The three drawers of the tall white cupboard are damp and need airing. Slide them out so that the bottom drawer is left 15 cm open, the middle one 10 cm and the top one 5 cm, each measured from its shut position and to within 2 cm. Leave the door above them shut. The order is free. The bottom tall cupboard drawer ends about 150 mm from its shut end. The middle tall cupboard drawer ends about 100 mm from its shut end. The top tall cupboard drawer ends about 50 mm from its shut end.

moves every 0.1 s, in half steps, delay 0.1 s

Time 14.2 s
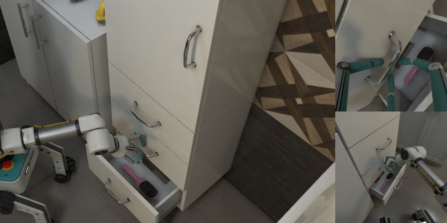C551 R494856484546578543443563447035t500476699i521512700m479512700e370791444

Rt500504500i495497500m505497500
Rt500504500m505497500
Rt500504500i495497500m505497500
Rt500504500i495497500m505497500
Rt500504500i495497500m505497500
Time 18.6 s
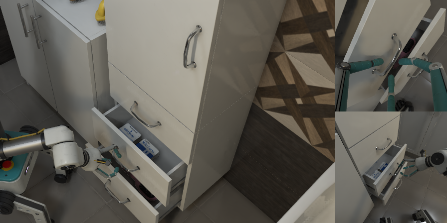C551 R471842462547577543444564447040t500474700i522513699m477513700e346791430

R507374509e530506502
R517374519503498496500e551510510
R530378531e568508545
R538384540505500497500e582504571
R549396550e594502575
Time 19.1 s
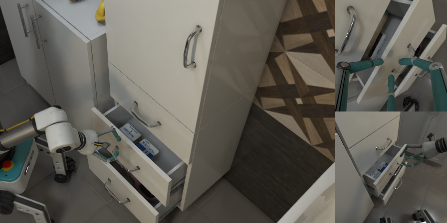C551 R473815464549575545446566448040t500474700i522513699m477513700e352792433

R558412559504500499500e598498559
R565440564e593498530
R567474565e577498514
R560504558500500498500e555498508
R549524548
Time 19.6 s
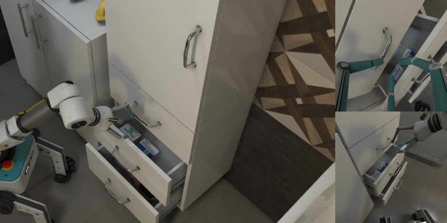C551 R485799476549574547446568450040t500474700i522513699m477513700e371791444

R537532538
R526530526
R516522517
R507512509
hold
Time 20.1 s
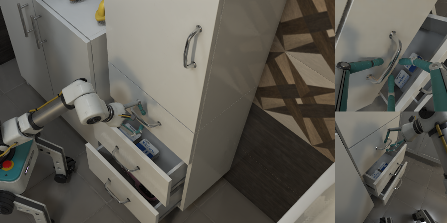C551 R494805484550573547447568450040t500474700i522513699m477513700e376791446

hold
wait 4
R498500502
hold
hold
R500498502
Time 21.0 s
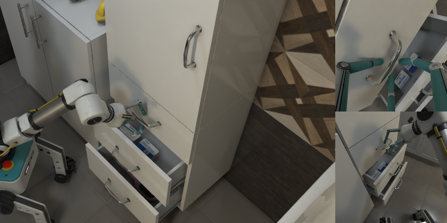C551 R494806485550573547447568450040t500474700i522513699m477513700e375791446

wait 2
Rt500505500i496497500m504497500
hold
Rt500505500i496498500m504497500
Rt500505500i496498500m505497500
Rt500505500i496498500
